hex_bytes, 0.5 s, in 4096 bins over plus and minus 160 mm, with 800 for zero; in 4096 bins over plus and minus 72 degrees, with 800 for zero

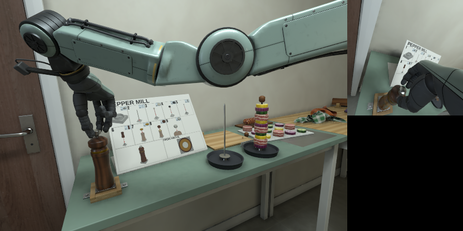R -235 119 483, 0 100 0, 19 0 98, 33, tips 19 30 149, 31 82 150, 8 83 149, -13 48 79. Base. Camera 325, -1 19 98, 100 6 0

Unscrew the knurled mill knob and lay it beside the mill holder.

800800800800800800D798028418008007B08008007BD800800800800800800800
